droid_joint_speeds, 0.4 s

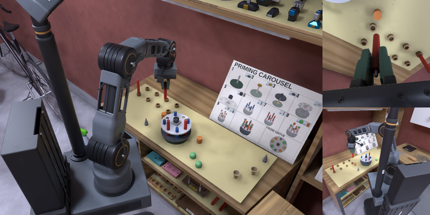R joints -48 16 99 0 65 -26, 357 326 190, 0 0 -100, -96 29 0, 13. Torso joints 531. Base. Camera 79 -675 922, 19 74 -64, 97 -26 -2

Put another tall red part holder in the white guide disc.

[0.48, -0.24, 0.19, 0.01, 0.05, -0.48, 1.00, 0.000, 0.000, 0.000, 0.000]
